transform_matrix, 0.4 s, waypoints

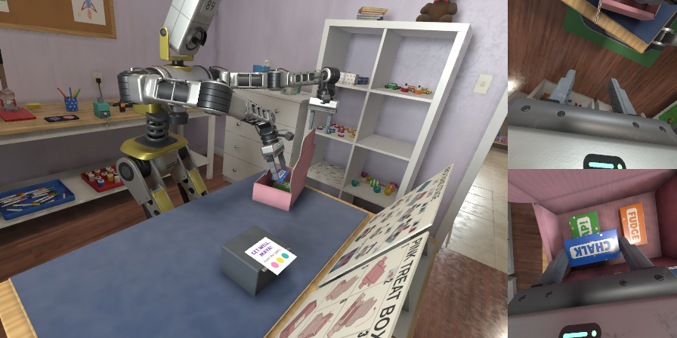R 489 40 75, 42 0 -91, 1 -100 0, 84. L 567 234 225, 0 0 -100, -100 0 0, 56. Base. Camera 737 -869 494, -33 85 -41, 91 41 11
right matrix: 0.908 0.006 0.420 0.489 0.006 -1.000 0.000 0.040 0.420 0.003 -0.908 0.075; gripper: 0.084
left matrix: 0.002 -1.000 -0.001 0.567 -1.000 -0.002 0.000 0.234 0.000 0.001 -1.000 0.225; gripper: 0.056
base: 0.000 0.000 0.000

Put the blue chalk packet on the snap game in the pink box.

right matrix: 0.908 0.006 0.420 0.489 0.006 -1.000 0.000 0.039 0.420 0.003 -0.908 0.046; gripper: 0.098
